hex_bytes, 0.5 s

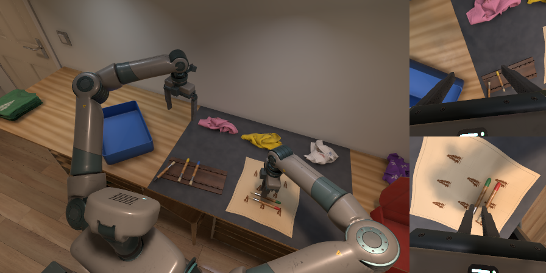R 289 870 467, 0 100 0, -12 0 -99, 21. L -87 693 781, 0 100 0, 85 0 -52, 128. Base. Camera 1820, 3 74 67, 100 -3 0

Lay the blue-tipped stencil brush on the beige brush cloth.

47E6F27BB7F880E426D038017FC801800800800000800800800
